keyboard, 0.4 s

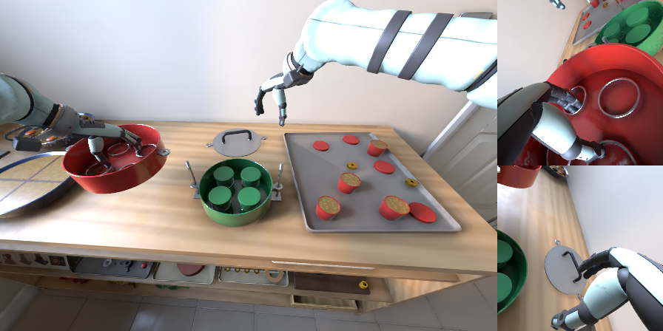R 52 213 411, 0 100 0, -66 0 75, 66, tips 13 0 104, 18 79 105, 3 78 105. L -321 280 329, 0 100 0, -75 0 -66, 56, tips 13 -5 104, 18 -73 105, 4 -75 105. Base. Head 4 29. Camera 416, -1 69 73, 100 2 0

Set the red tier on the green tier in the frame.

R> x1 L> d51 r55 s4 x15
